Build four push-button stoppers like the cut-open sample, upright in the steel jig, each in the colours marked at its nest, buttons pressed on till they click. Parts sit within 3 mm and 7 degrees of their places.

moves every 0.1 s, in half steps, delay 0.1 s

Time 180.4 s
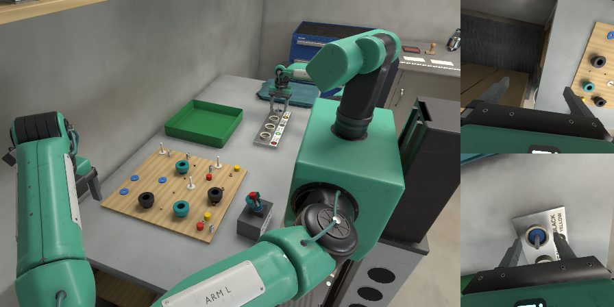C537 R565681587500600500592500460064e640616532 L420628351500600500535500594110e464599273

R488450471e503510497
R475460445
R465480421
R456494403
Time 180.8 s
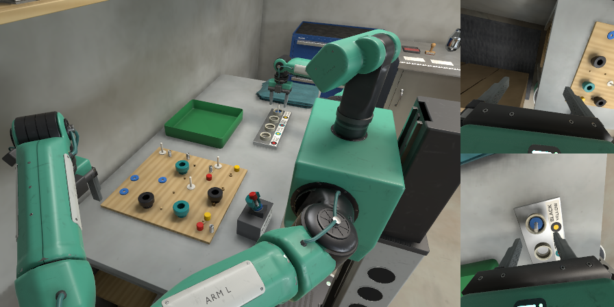C537 R561673579500600500592500460064e642617531 L420628351500600500535500594110e464599273

R453498398
R453498395
R453498395e485502508
R453498395e478508513
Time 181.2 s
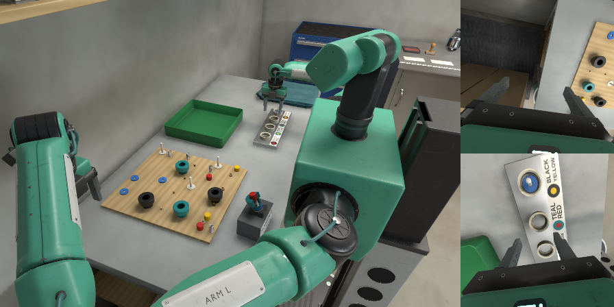C537 R550673555500600501592500460064e640616532 L420628351500600500535500594110e464599273

R451498394
R453500395
R451498396
R453498398
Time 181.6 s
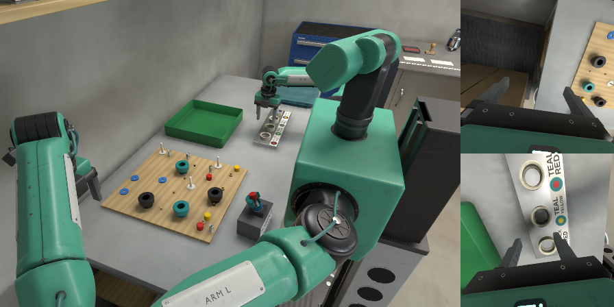C537 R541673536500600501592500460064e633616536 L420628351500600500535500594110e464599273

R453500395
R453500395
R451498396
R453498398
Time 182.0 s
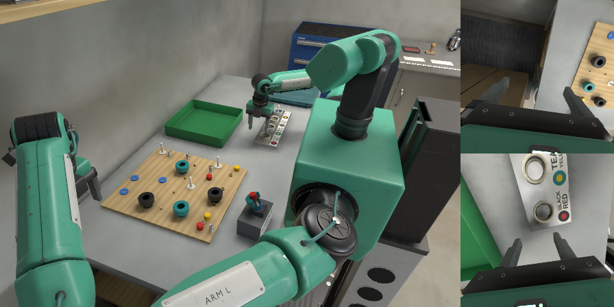C537 R529673511500600500592500460064e617615543 L420628351500600500535500594110e464599273

R454498396e389494527
R453500395e378490520 Le499500502
R451500396e368492511
R453498398e364494503
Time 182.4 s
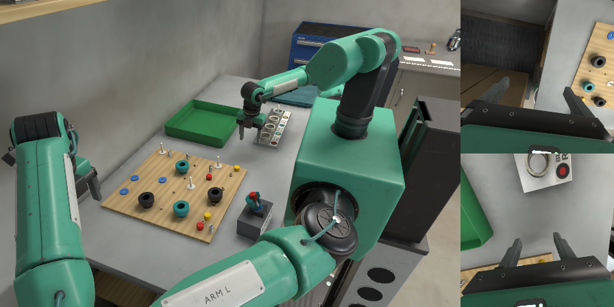C537 R520673492500600500592500460064e592613547 L420628351500600500535500594110e464599273

R453498398e360494492
R454500399e359494481
R454500396e359496472
R451496396e360496461
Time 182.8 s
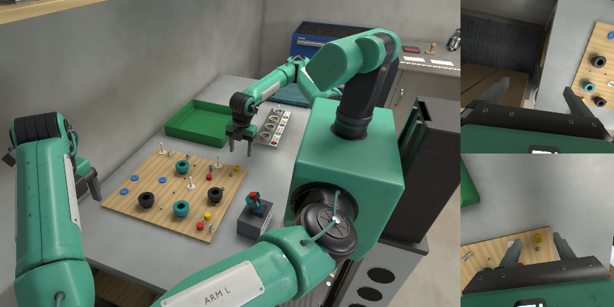C537 R510673470501600500592499460064e562612543 L420628351500600500535500594110e464598273

R453498398e363498448
R454500399502500501500e368502439
R453498398e375502431
R454500399e389502430
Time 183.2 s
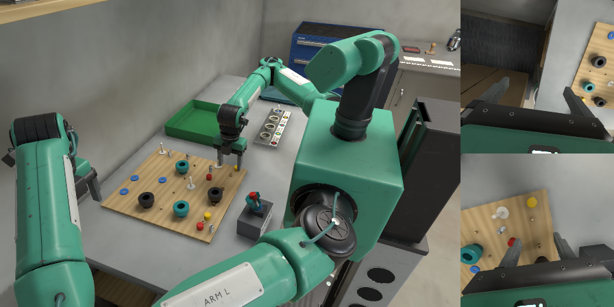C537 R500673449501600501592500460064e534612531 L420628351500600500535500594110e464599273

R455500402e400502426
R461498415e421502436
R473498438e444498448
R487500466e472502474
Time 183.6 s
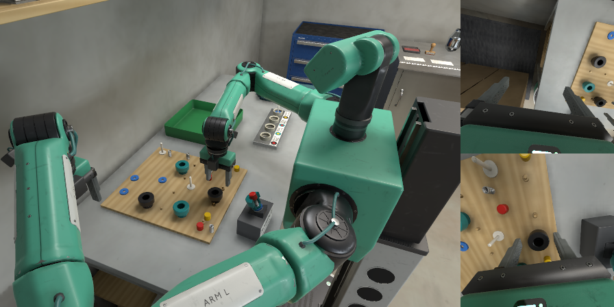C537 R491673429501600501592500460064e516611517 L420628351500600500535500594110e464599273

hold
hold
hold
hold
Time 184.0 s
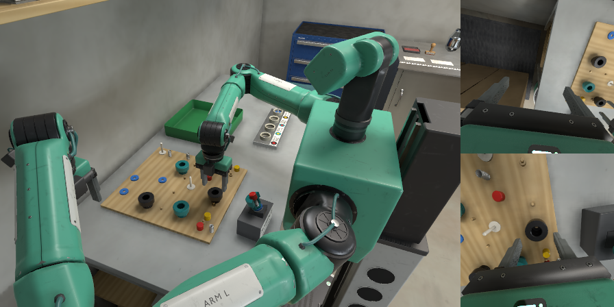C537 R490673426500600500592500460064e515611516 L420628351500600500535500594110e464599273

hold
hold
R502500504
hold
R503500503
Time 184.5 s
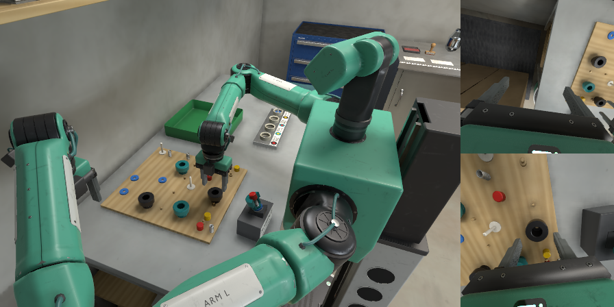C537 R490674427500600500592500460064e515612516 L420628351500600500535500594110e464599273

hold
hold
R505518504 Le498494499
R506536505
R505546504
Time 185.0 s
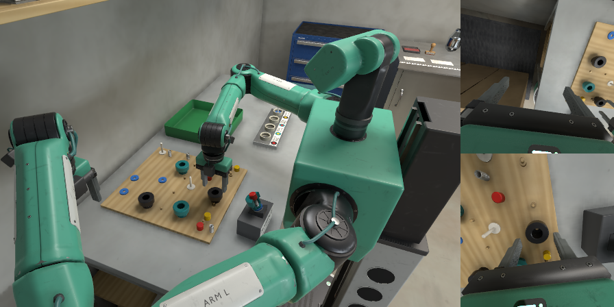C537 R490677427500600500592500460064e516613516 L420628351500600500535500594110e464598273

R503544503
R502532501
R503518500
R503508500
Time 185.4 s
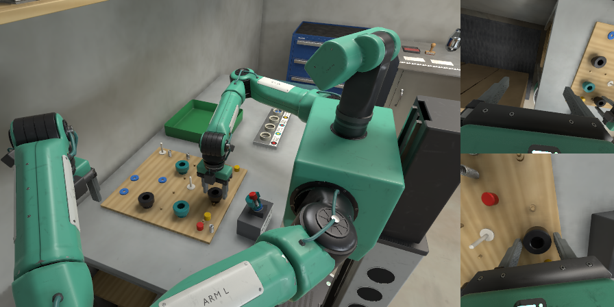C537 R490685427500600500592500460064e516617516 L420628351500600500535500594110e464598273

hold
hold
hold
R502498501500500500480
hold
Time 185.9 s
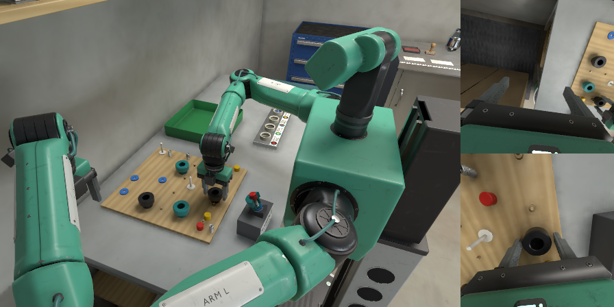C537 R490685427500600500592500460062e516618516 L420628351500600500535500594110e464598273

hold
hold
R503488500
R503468500
R507442511
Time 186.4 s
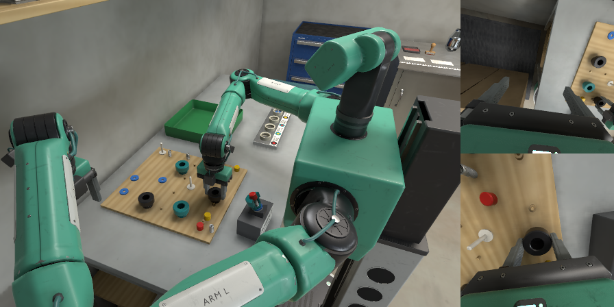C537 R490682427500600500592500460052e516616516 L420628351500600500535500594110e464598273

R514420527
R526420550
R538442576
R548468595e599482575
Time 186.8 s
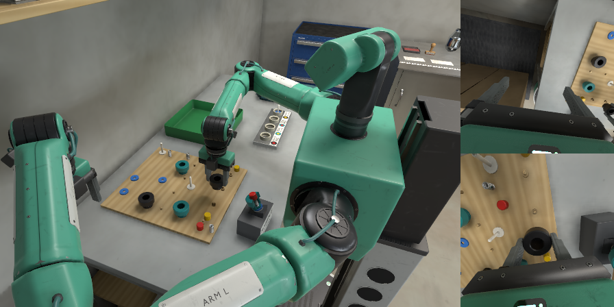C537 R493669435500600500592500460052e526608525 L420628351500600500535500594110e464598273

R550488602498500499500e613494574
R552496603e622504569
R552500603e629508561
R552500603e634510552
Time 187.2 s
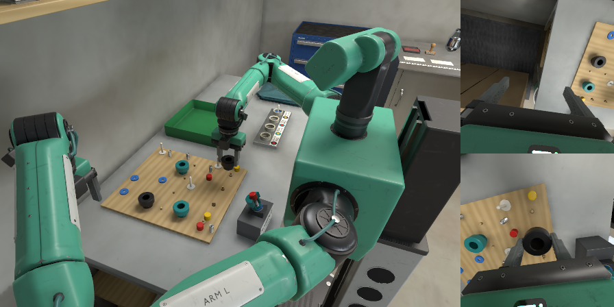C537 R504666456500600499592500460052e552608540 L420628351500600500535500594110e464599273

R550500602e636510541
R550500602e639508531
R551500601
R550496602
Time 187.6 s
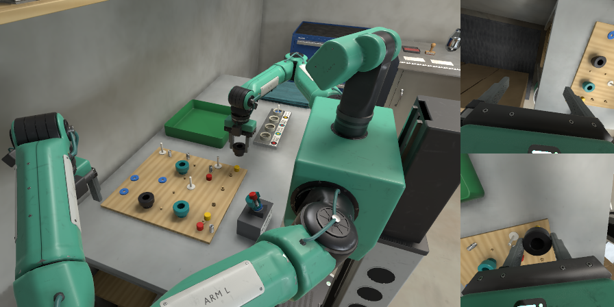C537 R514666478500600499592500460052e582610547 L420628351500600500535500594110e464599273

R550498602
R550498602
R550498599
R548498601500500500500
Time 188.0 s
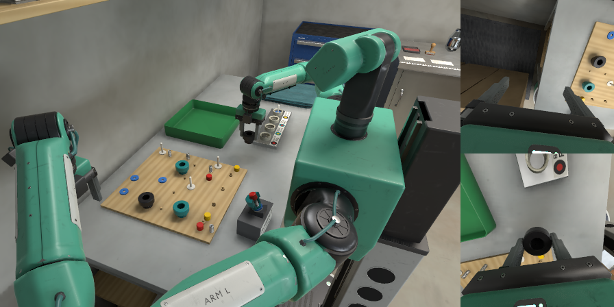C537 R524666500500600500592500460052e609613545 L420628351500600500535500594110e464599273

R548498601
R550498602
R551500601
R550500602
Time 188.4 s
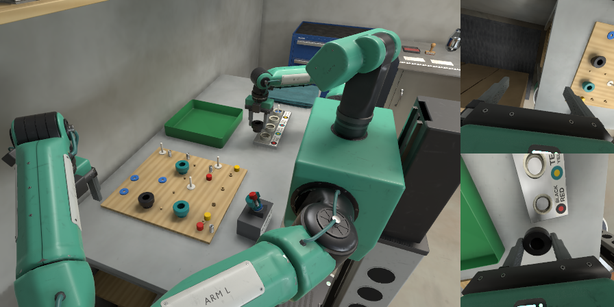C537 R534666522500600499592500461052e628615538 L420628351500600500535500594110e463599273

R548498601e550508474 Le497500503
R548498601e542510478
R548498601e531508482
R550498602e526504485
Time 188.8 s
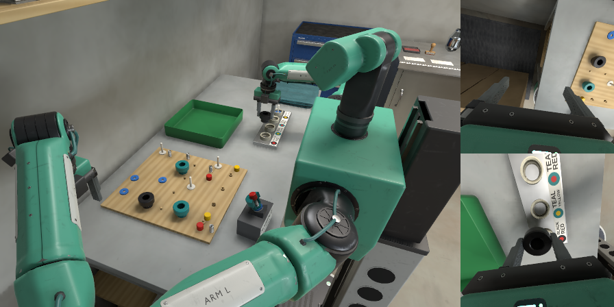C537 R544666544500600499592500461052e638616533 L420628351500600500535500594110e463599273

R548498601e516500490
R550498602e511498493
R548498601e507504495
R548496598
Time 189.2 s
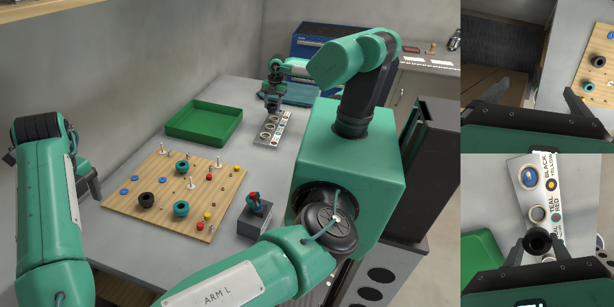C537 R555666566500600499592500461052e642617531 L420628351500600500535500594110e463599273

R547496597
R540498583
R528498557
R515496531
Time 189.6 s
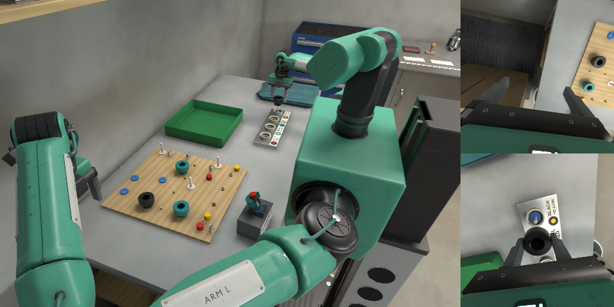C537 R564667585500600499592500460052e641616532 L420628351500600500535500594110e463599273

hold
R500496500
hold
hold
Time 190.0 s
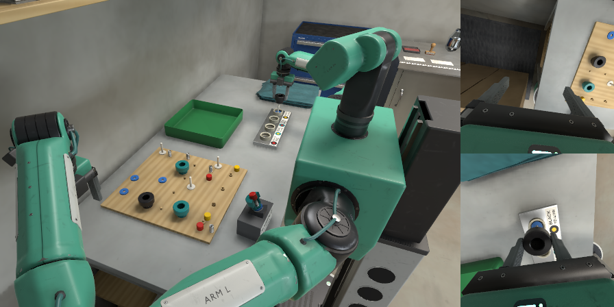C537 R565666587500600500592500460052e640616532 L420628351500600500535500594110e463599273

hold
hold
R500496494
hold
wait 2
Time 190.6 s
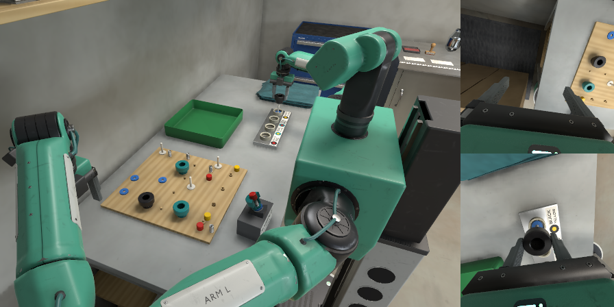C537 R565666587500600500592500461052e640616532 L420628351500600500535500594110e463599273

R501506498
R503516497
R503518497
R500516497
R500524497
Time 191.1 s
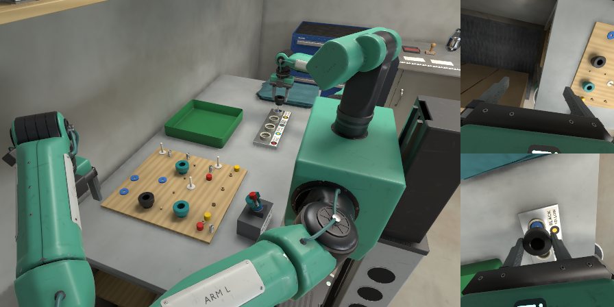C537 R565670587500600500592500461052e641615532 L420628351500600500535500594110e463599273

R501536498e496504502
R501538498e496506502
R501534498
R501524498
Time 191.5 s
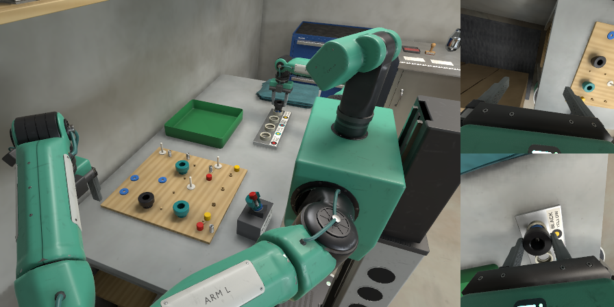C537 R565677587500600500592500461052e640616532 L420628351500600500535500594110e463599273

R503514497
hold
hold
R501498498
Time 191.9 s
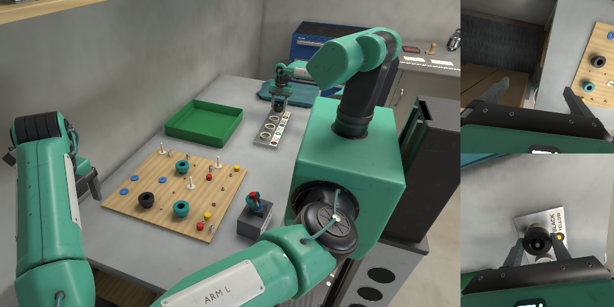C537 R565680587500600500592500461052e640616532 L420628351500600500535500594110e463599273

hold
R500498497500500500510
hold
R501494498
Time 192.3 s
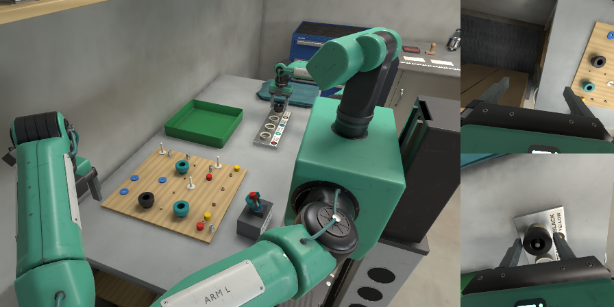C537 R565680587500600500592500461062e640616532 L420628351500600500535500594110e463599273

R501478498
R501462496
R496462489
R488468480
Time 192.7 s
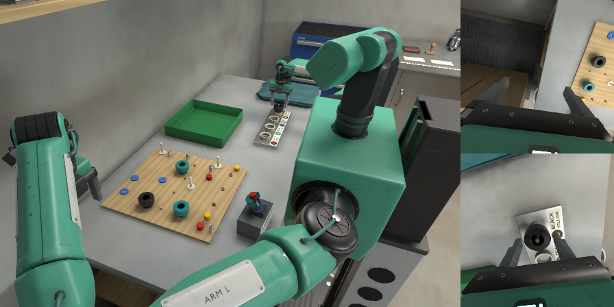C537 R564674586500600500592500460062e641616532 L420628351500600500535500594110e463599273

R472482456
R456492431e491504505
R444498414e489504507
R438498406e484500510
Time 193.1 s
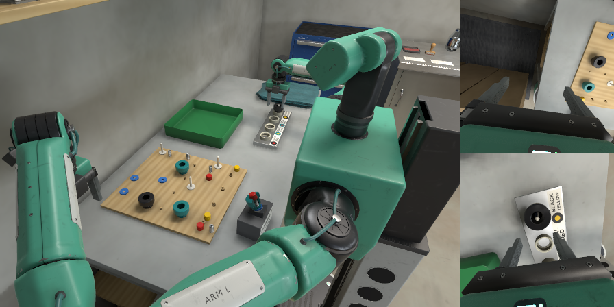C537 R556673574500600500592500461062e640616532 L420628351500600500535500594110e463599273

R438498406e476498513
R438498406
R438498406
R438500406
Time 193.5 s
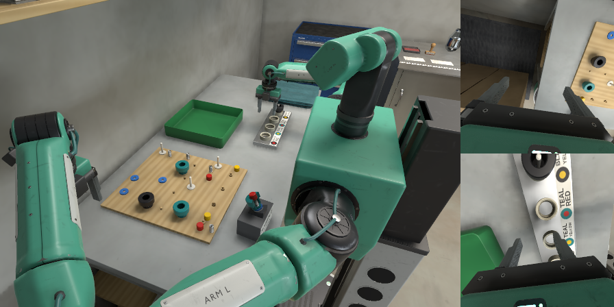C537 R541673551500600500592500460062e634615535 L420628351500600500535500594110e463599273

R438498406
R438498406
R438498406
R438498406
